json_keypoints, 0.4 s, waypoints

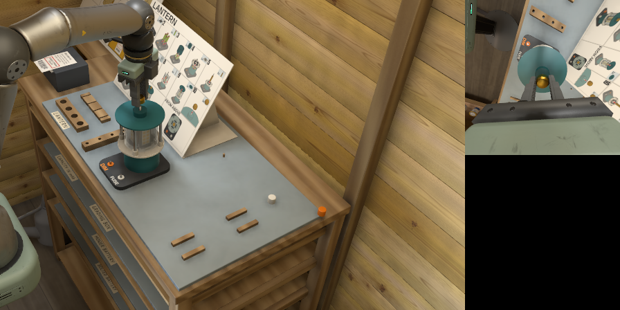R 485 69 238, 0 0 -100, 87 50 0, 26. Camera -62 -975 1100, 48 58 -66, 81 -58 8
{"arm": {"points": [485.0, 69.3, 358.5, 465.5, 57.9, 238.4, 504.9, 80.7, 238.5]}}

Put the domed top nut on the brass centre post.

{"arm": {"points": [485.3, 69.0, 355.1, 468.6, 59.3, 235.1, 502.2, 78.5, 235.1]}}
